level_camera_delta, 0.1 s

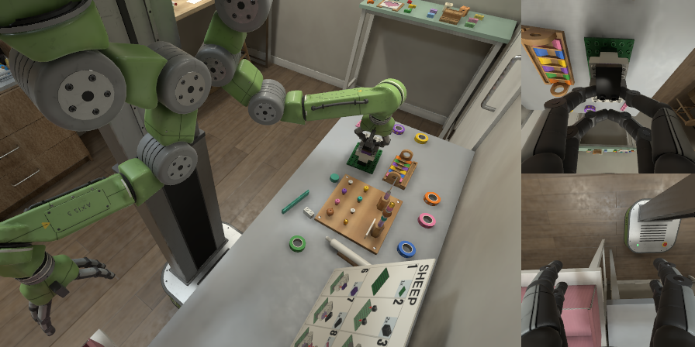R -416 684 218, 0 100 0, 59 0 80, 126, tips 18 -74 147, 18 74 147, -18 74 147, -18 -74 147. L 372 671 728, 22 89 39, -87 -1 49, 24, tips 18 20 146, 18 -21 146, -18 -5 141, -18 5 141. Base. Camera 786, 0 76 65, 100 0 0

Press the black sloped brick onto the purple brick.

R500500500 L500502500500500500485t501466481i502548470m500530479r500471480
